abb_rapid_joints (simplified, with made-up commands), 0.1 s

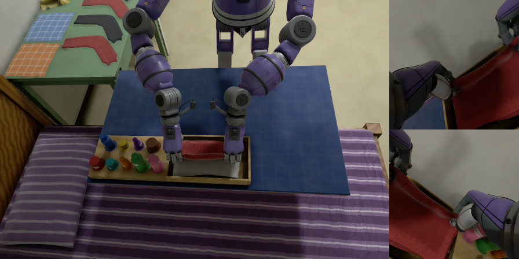R joints 80 39 -87 68 42 -36 49, 638 -230 84, 9 0 -100, 99 5 9, 1, tips 15 43 122, 18 60 125, 4 60 125, -13 54 122. L joints 77 1 -77 50 23 -52 61, 639 -43 84, 9 -1 -100, -99 6 -9, 0, tips 17 -45 122, 22 -60 125, 4 -58 125, -12 -54 122. Torso joints 497. Base. Camera 1058 -14 992, -50 -16 -85, -8 99 -13
T_ROB_R: MoveAbsJ [80.4,38.7,-86.6,67.8,42.5,-36.1,48.9], v10, fine, tool0;
T_ROB_R: g_MoveTo 1.2;
T_ROB_R: Set_thumb [15.4,43.5,121.5];
T_ROB_R: Set_index [17.6,59.6,125.2];
T_ROB_R: Set_middle [4.3,59.9,124.9];
T_ROB_R: Set_ring [-12.7,54.0,121.9];
T_ROB_L: MoveAbsJ [76.8,1.1,-77.4,49.6,22.8,-52.4,60.7], v10, fine, tool0;
T_ROB_L: g_MoveTo 0.0;
T_ROB_L: Set_thumb [16.8,-45.3,121.7];
T_ROB_L: Set_index [22.4,-59.8,125.4];
T_ROB_L: Set_middle [4.4,-58.2,124.8];
T_ROB_L: Set_ring [-12.3,-53.7,121.9];
Set_torso [496.7];
Set_base [0.0,0.0,0.0];

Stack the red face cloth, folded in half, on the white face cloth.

T_ROB_R: MoveAbsJ [81.4,36.1,-89.2,62.4,45.9,-33.0,47.1], v300, fine, tool0;
T_ROB_R: g_MoveTo 0.0;
T_ROB_R: Set_thumb [18.9,65.2,110.2];
T_ROB_R: Set_index [19.4,40.3,117.3];
T_ROB_R: Set_middle [4.3,51.6,121.5];
T_ROB_R: Set_ring [-12.6,54.5,121.7];
T_ROB_L: MoveAbsJ [77.4,-1.7,-78.4,42.4,24.9,-48.2,59.1], v300, fine, tool0;
T_ROB_L: g_MoveTo 0.5;
T_ROB_L: Set_thumb [18.6,-68.4,109.6];
T_ROB_L: Set_index [20.2,-41.5,118.1];
T_ROB_L: Set_middle [4.7,-50.6,121.4];
Set_torso [497.7];
Set_base [0.0,-0.1,0.0];
